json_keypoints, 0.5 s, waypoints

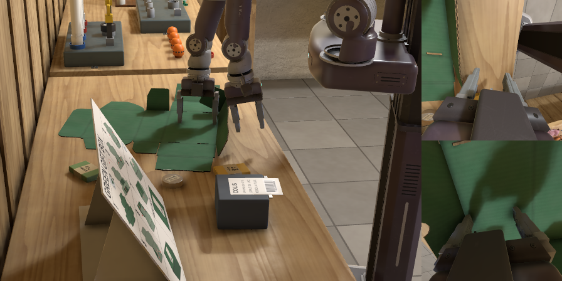R 460 -20 817, -2 16 -99, 99 10 0, 92. L 292 121 873, -21 -2 -98, -97 -8 21, 54. Base. Camera 158 1744 1568, 13 -90 -42, -99 -16 2
{"right": {"points": [462.2, -39.5, 935.2, 404.6, -26.2, 816.7, 516.0, -14.7, 816.8]}, "left": {"points": [317.7, 123.5, 990.0, 255.9, 118.2, 880.7, 328.3, 124.2, 864.8]}, "base": [0.0, 0.0, 0.000]}

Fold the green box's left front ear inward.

{"right": {"points": [460.3, -40.2, 923.2, 402.6, -26.3, 804.8, 514.1, -15.2, 804.8]}, "left": {"points": [383.1, 154.5, 980.1, 317.1, 148.4, 871.6, 399.3, 155.2, 853.9]}, "base": [-0.3, 0.0, 0.000]}
